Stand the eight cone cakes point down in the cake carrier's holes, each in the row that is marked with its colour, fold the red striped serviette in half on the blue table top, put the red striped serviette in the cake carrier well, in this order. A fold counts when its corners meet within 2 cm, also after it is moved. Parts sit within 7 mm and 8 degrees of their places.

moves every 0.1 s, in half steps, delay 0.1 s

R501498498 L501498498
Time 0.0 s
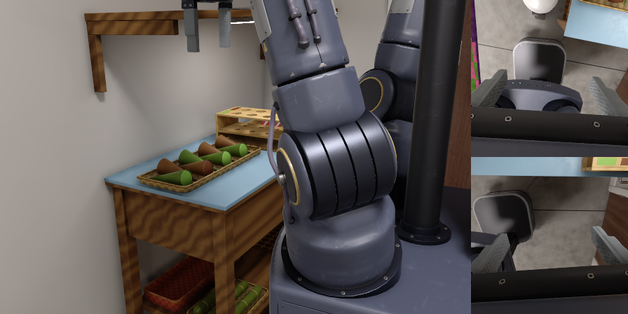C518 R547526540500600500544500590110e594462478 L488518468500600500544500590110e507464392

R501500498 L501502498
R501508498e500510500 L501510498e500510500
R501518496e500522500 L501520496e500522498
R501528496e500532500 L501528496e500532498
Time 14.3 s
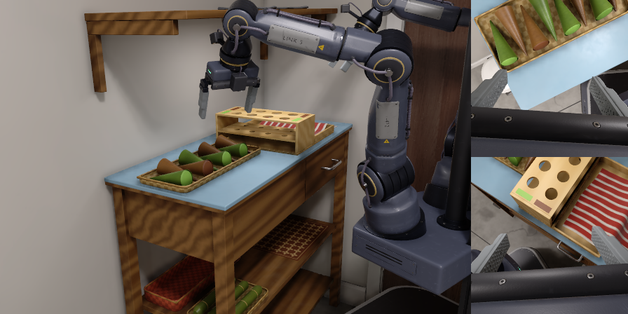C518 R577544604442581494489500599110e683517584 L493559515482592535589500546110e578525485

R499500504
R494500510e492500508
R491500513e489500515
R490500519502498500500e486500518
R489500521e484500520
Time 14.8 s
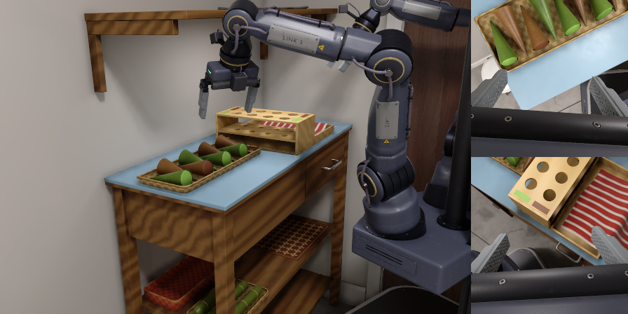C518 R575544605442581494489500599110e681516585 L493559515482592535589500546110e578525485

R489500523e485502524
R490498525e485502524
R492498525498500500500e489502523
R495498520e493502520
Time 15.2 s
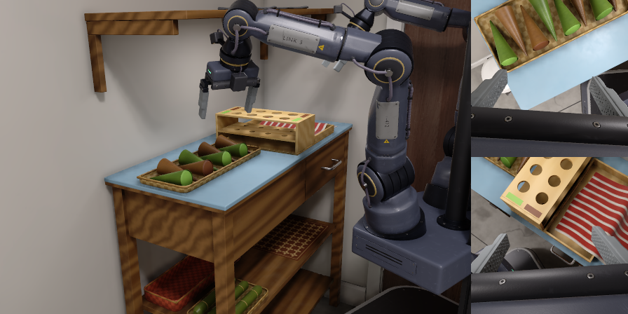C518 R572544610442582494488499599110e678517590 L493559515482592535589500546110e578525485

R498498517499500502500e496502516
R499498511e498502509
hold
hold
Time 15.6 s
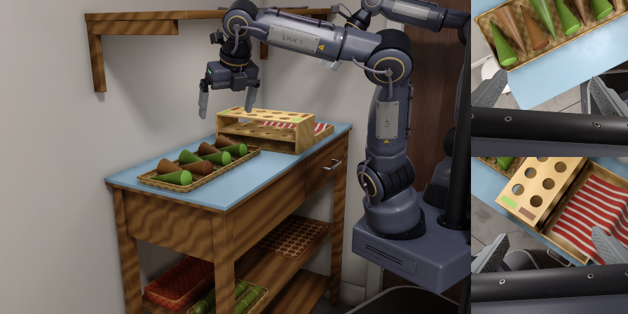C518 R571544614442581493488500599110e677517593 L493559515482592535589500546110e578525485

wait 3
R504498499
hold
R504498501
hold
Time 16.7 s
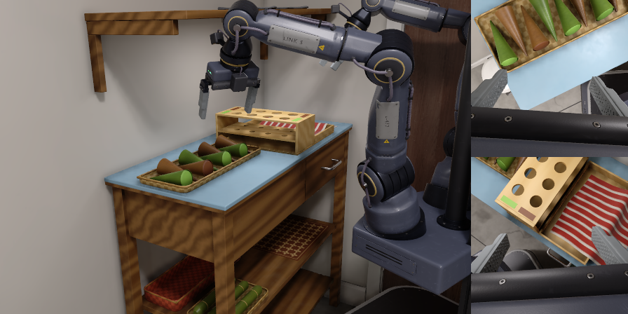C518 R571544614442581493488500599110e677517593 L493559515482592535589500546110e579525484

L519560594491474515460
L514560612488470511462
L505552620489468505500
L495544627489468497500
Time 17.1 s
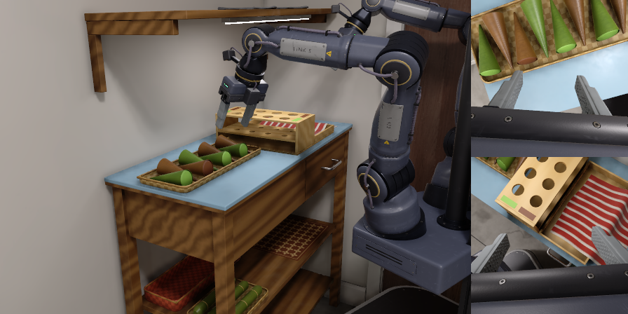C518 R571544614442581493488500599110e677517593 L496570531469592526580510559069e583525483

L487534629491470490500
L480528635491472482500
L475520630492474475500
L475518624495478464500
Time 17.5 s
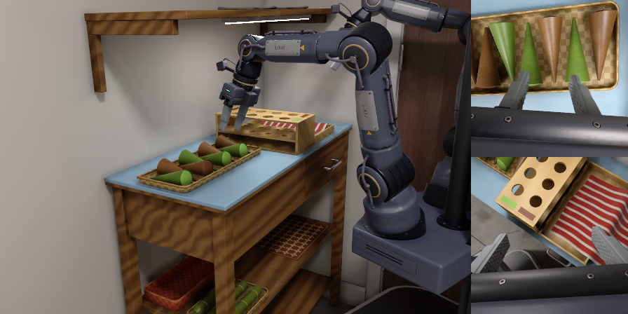C518 R571544614442581493488500599110e677517593 L493580563471595509563512577052e568521505

L478518611498484459500
L485518580501490463500
L494514549505496472500
L499506519504498484500
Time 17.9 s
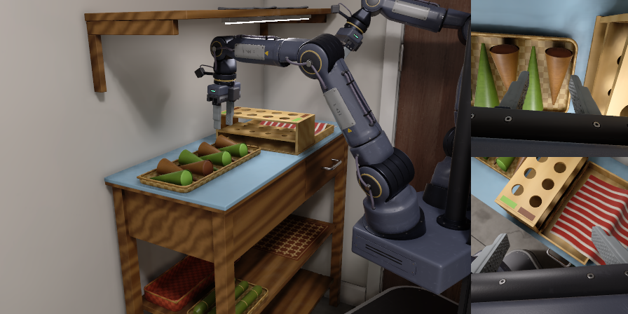C518 R571544614442581493488500599110e677517593 L488584585494600503555501584052e550529534

R503498497 L501500506503500495500
hold
hold
hold
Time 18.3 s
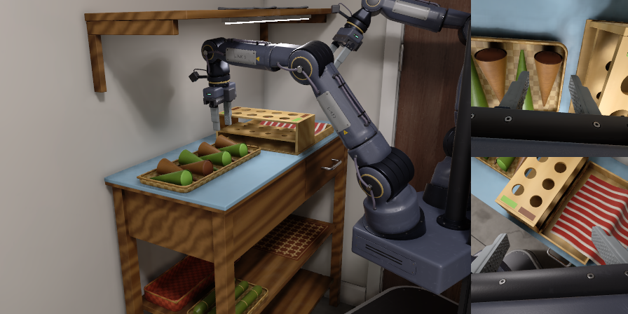C518 R571544614442581493488500599110e677517593 L488585589504600506553493584052e547532538

hold
L501496498
hold
L503496497
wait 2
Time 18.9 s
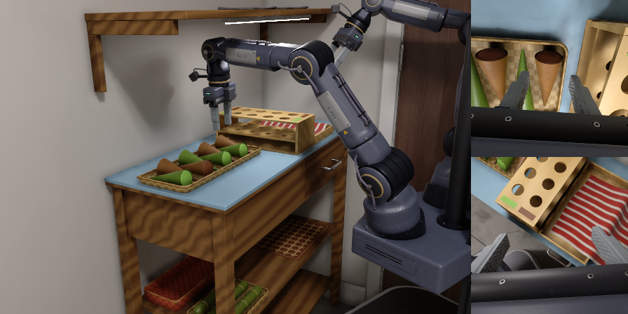C518 R571544614442581493488500599110e677517593 L488585589504600506554493584052e547532537

hold
L502508500
L502520500
L502534500500498500500
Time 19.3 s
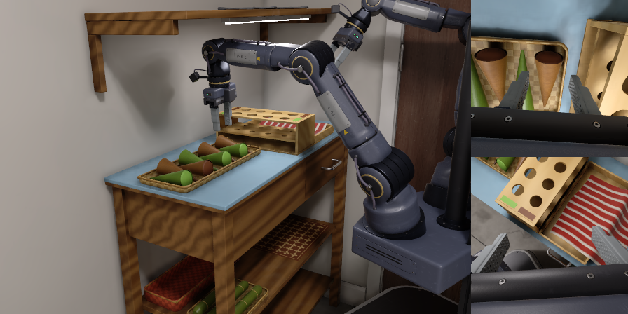C518 R571544614442581493488500599110e677517593 L488587589504600506554493584052e547532537

L502542501
L502542501
L502534501500500500497
L504524501
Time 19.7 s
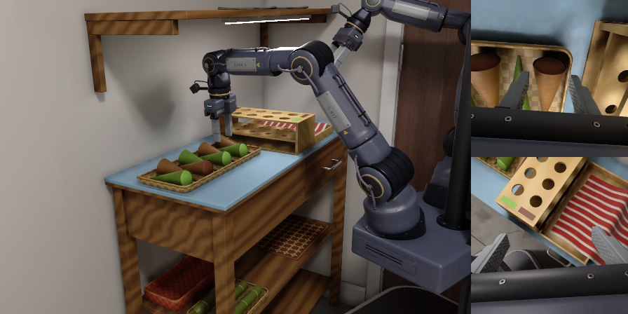C518 R571544614442581493488500599110e677517593 L488594589504600506553493585052e547532537

L504514499
L502508500500500500497
hold
L502500500500500500497
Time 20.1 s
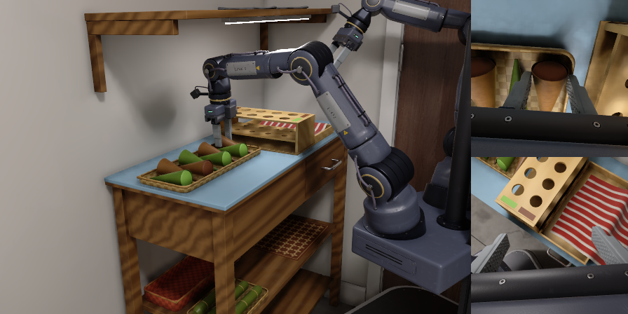C518 R571544614442581493488500599110e677517593 L488599589505600505553493585046e547532537

L502498500
hold
L502498500500500502497
hold
L502498500500500500500
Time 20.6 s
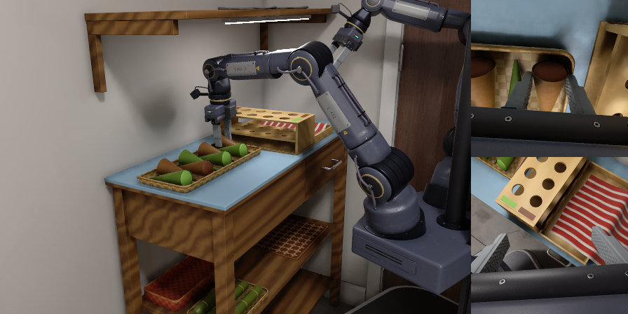C518 R571544614442581493488500599110e677517593 L488599589504600506553493585043e547532537

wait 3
L502498500500500500497
L502498500500500500496
L502498500500500500509
hold
hold
L502498500500500500497
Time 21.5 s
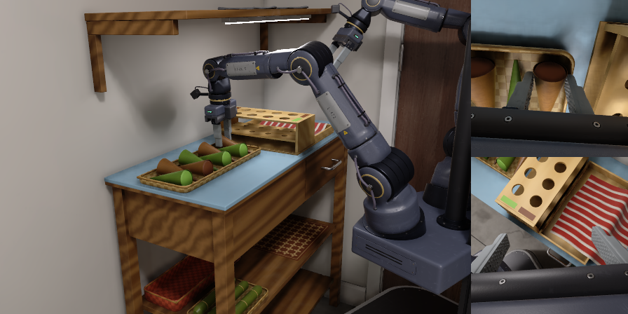C518 R571544614442581493488500599110e677517593 L488599589504600505553493585041e547532537

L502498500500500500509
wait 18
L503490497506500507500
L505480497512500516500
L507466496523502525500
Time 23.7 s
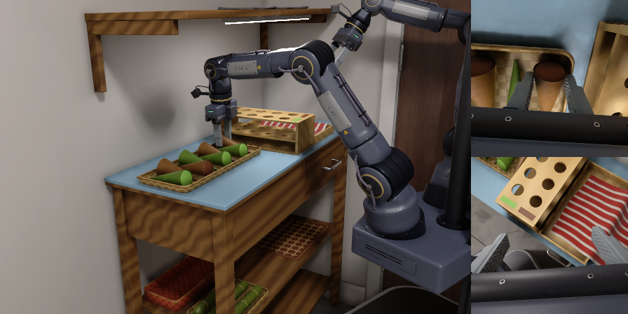C518 R571544614442581493488500599110e677517593 L488598589503600507553493585040e547531536

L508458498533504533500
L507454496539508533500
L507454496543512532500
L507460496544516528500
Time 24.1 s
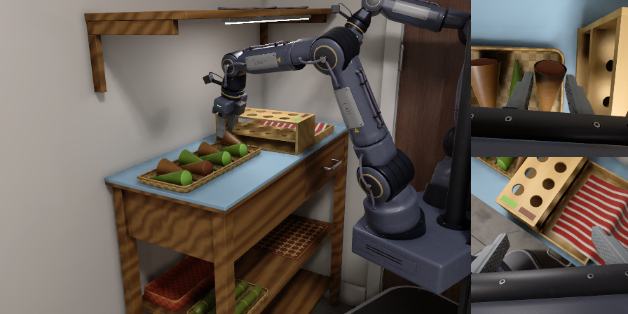C518 R571544614442581493488500599110e677517593 L490589589480592533559485579042e558524520

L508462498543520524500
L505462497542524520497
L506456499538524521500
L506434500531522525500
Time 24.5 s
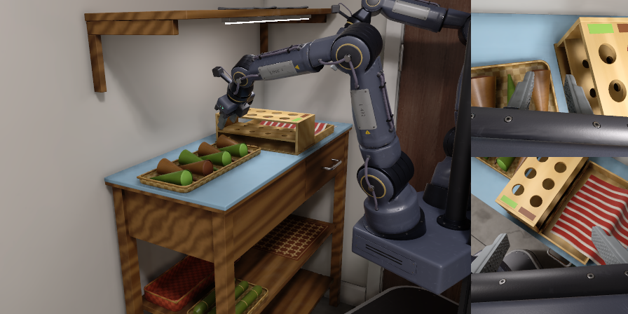C518 R571544614442581493488500599110e677517593 L491581588473572563574474562040e567521506

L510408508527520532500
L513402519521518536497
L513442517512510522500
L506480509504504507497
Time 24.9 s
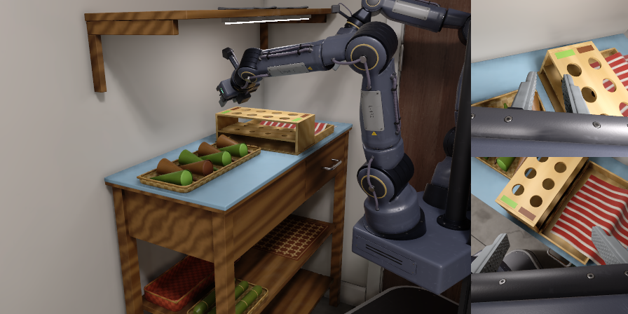C518 R571544614442581493488500599110e677517593 L492564591468553579586482547034e573521499

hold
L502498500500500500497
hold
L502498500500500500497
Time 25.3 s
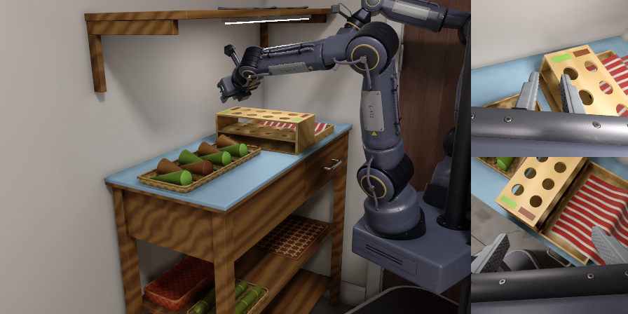C518 R571544614442581493488500599110e677517593 L493563591468552579587483546028e574521498

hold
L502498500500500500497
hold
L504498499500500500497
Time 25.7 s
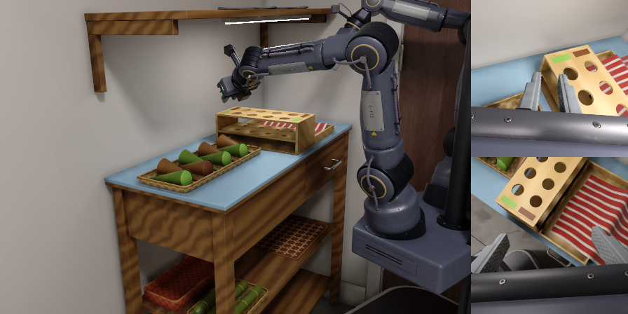C518 R571544614442581493488500599110e677517593 L492563591468552579587483546022e573521499

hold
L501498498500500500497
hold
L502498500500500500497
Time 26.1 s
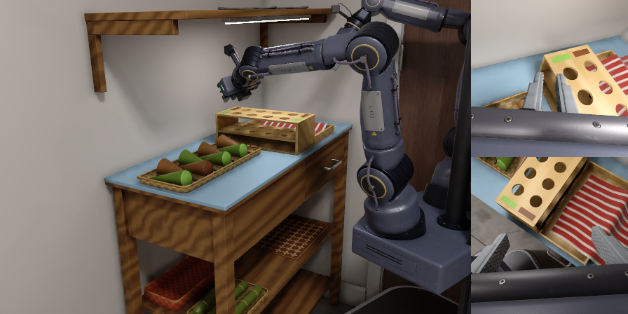C518 R571544614442581493488500599110e677517593 L493563591468553579587483546016e574521498

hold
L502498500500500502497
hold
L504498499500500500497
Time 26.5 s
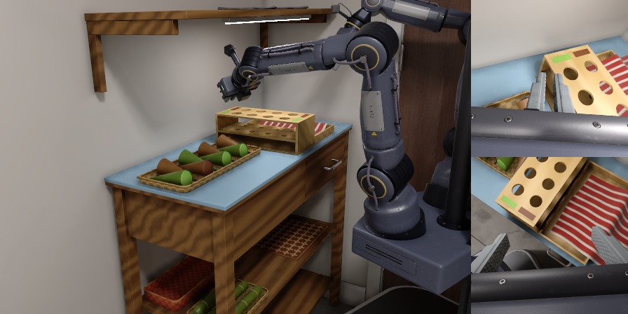C518 R571544614442581493488500599110e677517593 L492563591468552579587483546010e573521498

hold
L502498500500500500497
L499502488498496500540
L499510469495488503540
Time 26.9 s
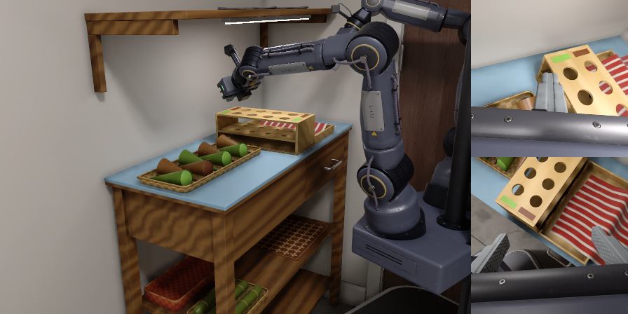C518 R571544614442581493488500599110e677517593 L493564591468553579587483547000e574521498

L489522441486476503540
L474532414473466500540
L455538402461460493533
L436536401451460485500
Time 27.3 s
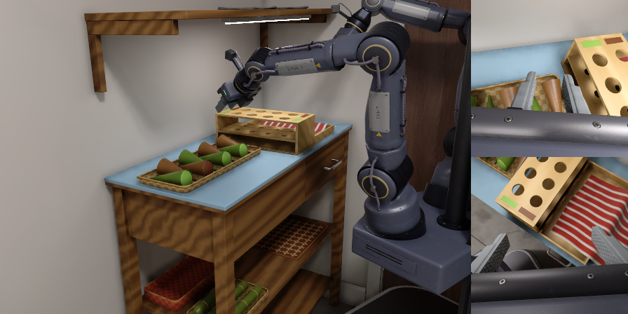C518 R571544614442581493488500599110e677517593 L488569577454563563576492565040e578521495

L419534401445462477500
L407532402442464467500
L411530407451472461500
L420530411461480458500
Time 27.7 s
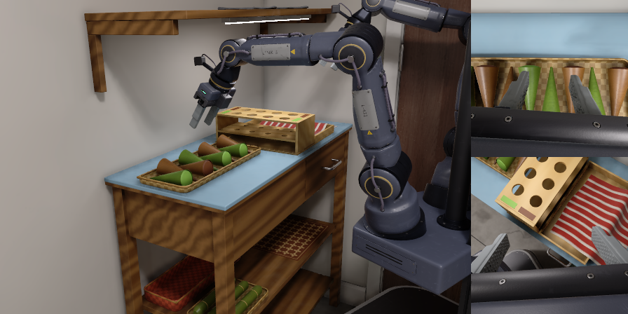C518 R571544614442581493488500599110e677517593 L471577556457588520556508582053e567521504

L429530415470488456500
L445528427482494459500
L456526433491498463500
L472518447497500470500
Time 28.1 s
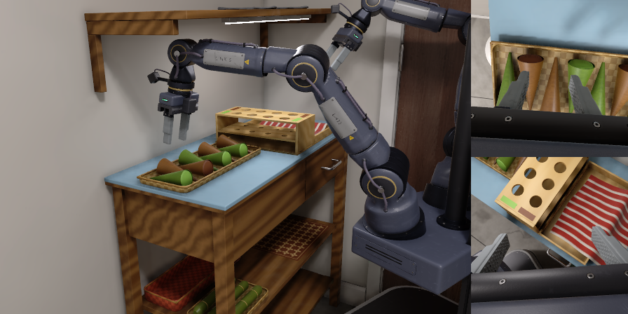C518 R571544614442581493488500599110e677517593 L456583539486599500552507585053e542533518

L483514463501500479500
L491506480501502489500
hold
hold
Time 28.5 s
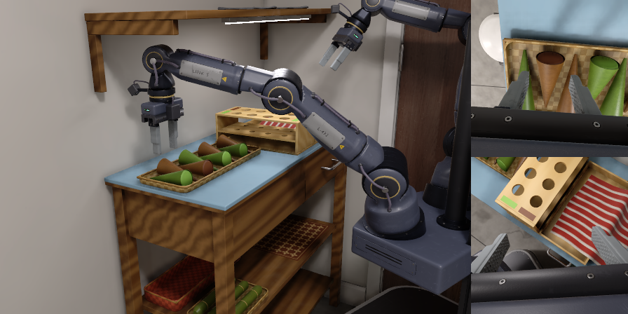C518 R571544614442581493488500599110e677517593 L452586531500600500553500585053e528547521

hold
hold
L502508500500498500500
L502520500
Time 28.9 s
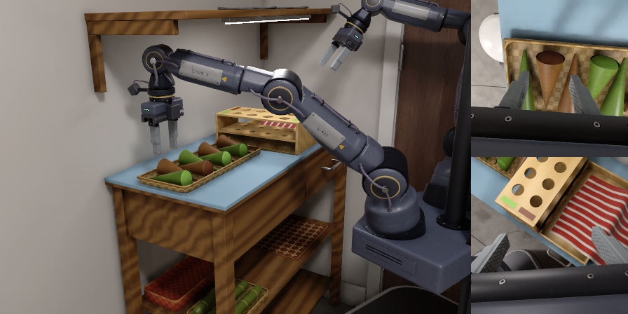C518 R571544614442581493488500599110e677517593 L452586532500600500553500585053e528547522

L502534500
L502540501
L502542501
L502534500500500500497
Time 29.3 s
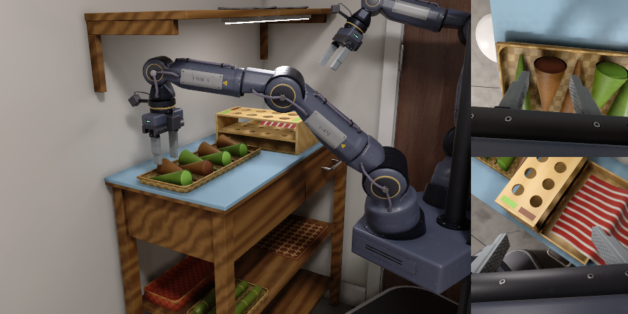C518 R571544614442581493488500599110e677517593 L452594532500600500552500585053e529545520

L502524500
L502514500
L502506500500500500497
hold
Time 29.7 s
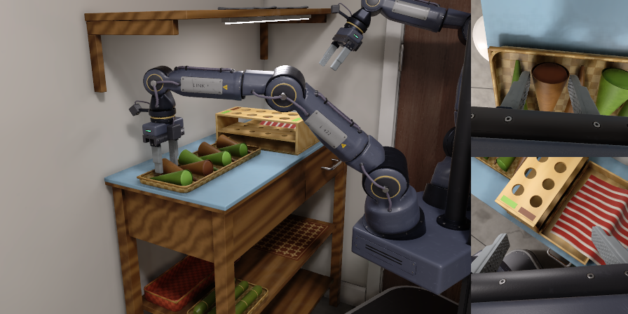C518 R571544614442581493488500599110e677517593 L452599532501600500552500585047e529545520

L504498499500500500497
hold
L502498500500500502497
hold
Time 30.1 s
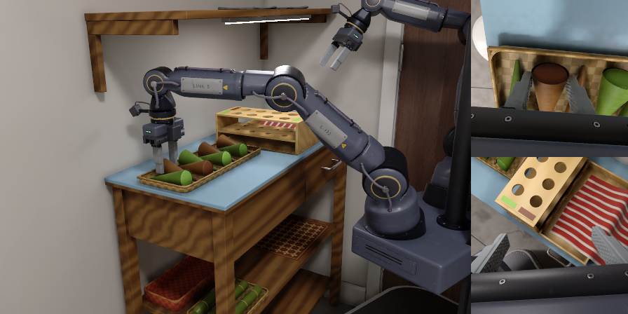C518 R571544614442581493488500599110e677517593 L452600532501600500552500585044e529545520

hold
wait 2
L502498500500500500497
L502498500500500500496
L502498500500500500509
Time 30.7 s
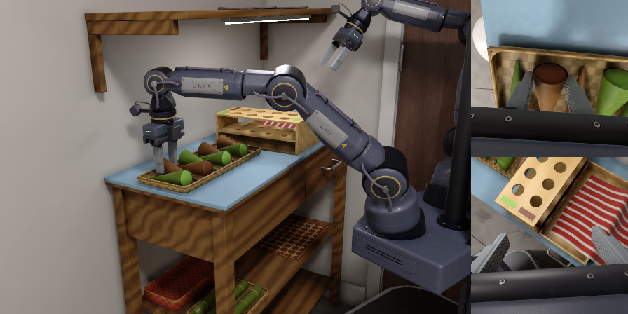C518 R571544614442581493488500599110e677517593 L452600532500600500552500585041e530545520

L502498500500500500497
L502498500500500500496
hold
L504498499500500500509
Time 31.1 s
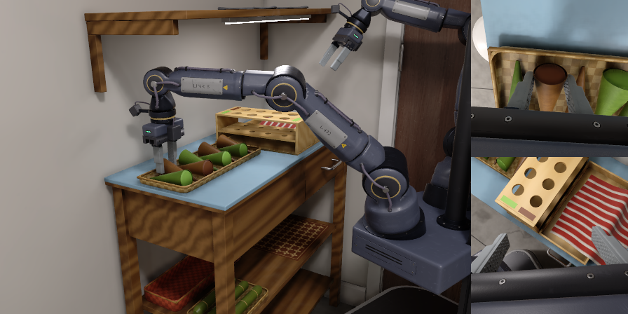C518 R571544614442581493488500599110e677517593 L452600532500600500552500585039e529545520

L504498499498500500497
hold
hold
L502498500500500500509
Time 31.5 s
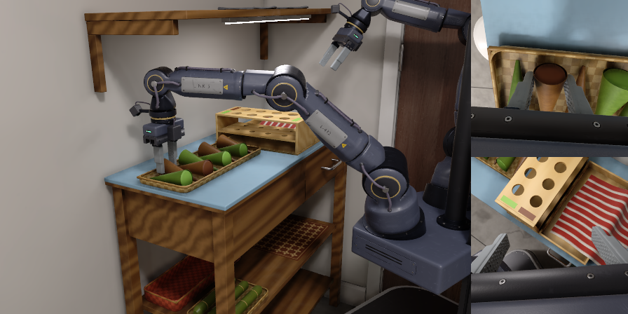C518 R571544614442581493488500599110e677517593 L452600532500600499552500585039e530545520

hold
hold
L502498500500500500497
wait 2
L502498501500500502509
hold
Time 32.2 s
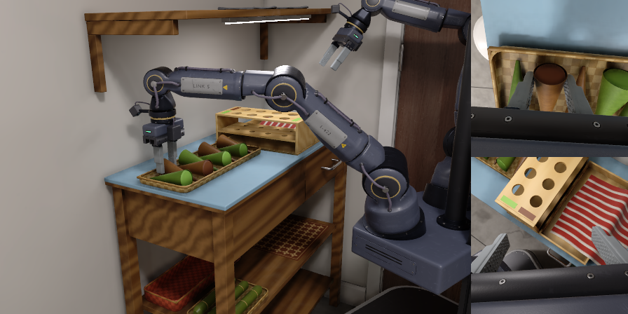C518 R571544614442581493488500599110e677517593 L452600532501600499552500585039e529545520

hold
L502496500502500500497
L504490499506500507500
L503480497510500516500
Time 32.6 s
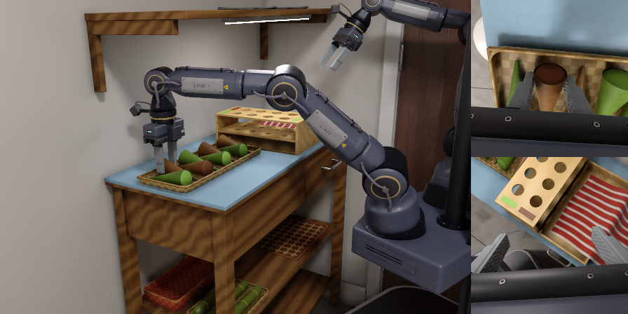C518 R571544614442581493488500599110e677517593 L452600532500600500552500585039e530545520

L505466497517500527509
L508456498522500538500
L510450498526500545497
L509450496528500545500
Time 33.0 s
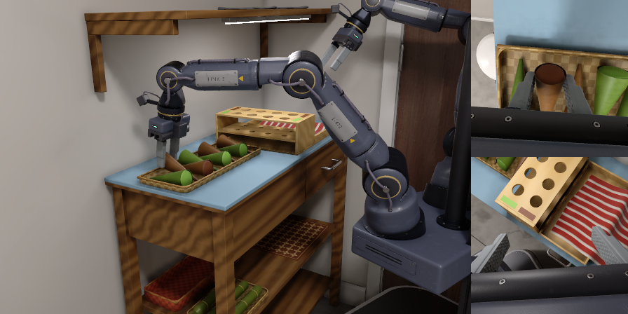C518 R571544614442581493488500599110e677517593 L453594531481597512552500585037e542534513

L505452497530500546500
L506450500530500544509
L512436505527504541500
L517424520525510535497
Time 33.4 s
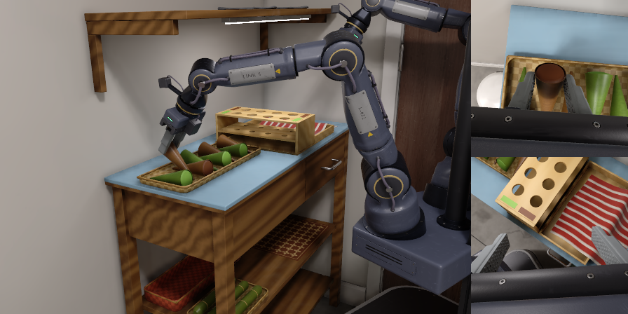C518 R571544614442581493488500599110e677517593 L454584531450581531552500585038e560524504

L529414548526520531500
L542410578527528526500
L552420600524534521500
L560430615521538517500
